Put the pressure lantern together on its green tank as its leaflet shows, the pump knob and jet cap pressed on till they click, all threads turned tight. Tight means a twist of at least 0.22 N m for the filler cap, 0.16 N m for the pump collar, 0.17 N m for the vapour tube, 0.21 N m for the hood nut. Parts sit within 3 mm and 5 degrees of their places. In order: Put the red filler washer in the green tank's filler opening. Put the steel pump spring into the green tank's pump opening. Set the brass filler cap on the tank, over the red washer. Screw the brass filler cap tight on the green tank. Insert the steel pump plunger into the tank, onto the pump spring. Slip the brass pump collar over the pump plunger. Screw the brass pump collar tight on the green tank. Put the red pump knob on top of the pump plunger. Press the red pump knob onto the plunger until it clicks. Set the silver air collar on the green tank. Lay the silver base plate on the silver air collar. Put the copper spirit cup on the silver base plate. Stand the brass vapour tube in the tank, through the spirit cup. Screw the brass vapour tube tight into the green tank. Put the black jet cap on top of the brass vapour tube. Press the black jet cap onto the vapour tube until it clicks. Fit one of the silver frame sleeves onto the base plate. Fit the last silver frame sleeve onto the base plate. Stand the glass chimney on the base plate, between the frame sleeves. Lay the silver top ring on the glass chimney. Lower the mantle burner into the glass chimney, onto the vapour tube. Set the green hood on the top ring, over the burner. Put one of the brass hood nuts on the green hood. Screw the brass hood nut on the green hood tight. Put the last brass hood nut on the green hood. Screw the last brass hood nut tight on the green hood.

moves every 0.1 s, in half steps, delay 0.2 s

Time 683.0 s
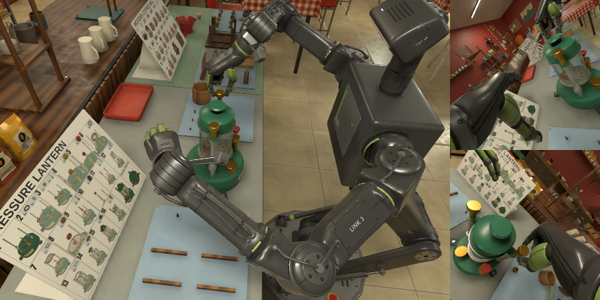C545 R500633445501600501400501491014t514527624i515567626m507545570r490542563l479540557e549601518 L471640381489593536529538412096t515524616i521382617m504382618r488381614l472386595e542633311

Rt486504500i513496500
Rt485507500i513493500
Rt492509499i508492499
Rt501510499i500491498
Rt508512499i494489497
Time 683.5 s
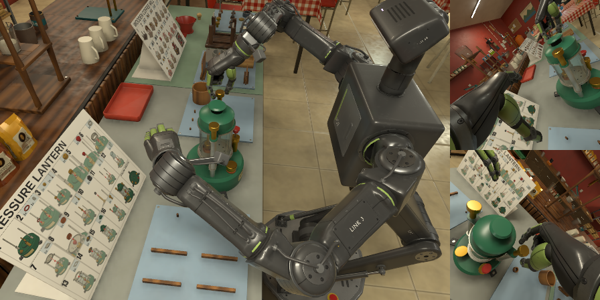C545 R500633445501600501400501491013t501527625i529565626m507545570r490542563l479540557e549601518 L471640381489593536529538412096t515524616i521382617m504382618r488381614l472386595e542633311

Rt510512499i493488497
Rt510507500i495492498
Rt510506499
R502500502t511506499i495493497
Rt512507498i494493496
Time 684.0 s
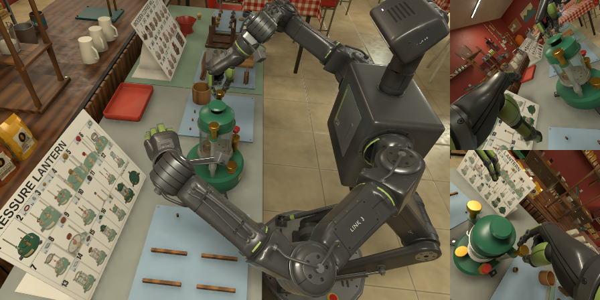C545 R500633445501600501400501491001t501535624i528558625m507545570r490542563l479540557e549601518 L471640381489592536529538412096t515524616i521382617m504382618r488381614l472386595e542633311

Rt512508497i493492496
Rt512509497i493491496
Rt511510497
Rt510512497i496489497
Rt509513496
